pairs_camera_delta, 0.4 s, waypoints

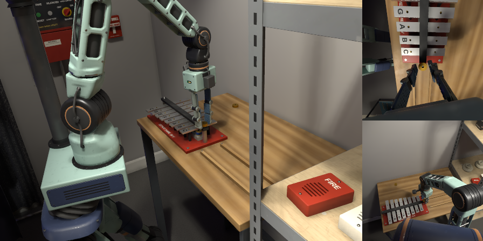R 75 -2 1083, 10 89 44, 72 -37 58, 36. Base. Camera 577, -10 -89 -44

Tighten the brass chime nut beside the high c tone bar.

position x=+0 y=+0 z=+0 rotation rx=-5.6 ry=-45.6 rz=-22.4
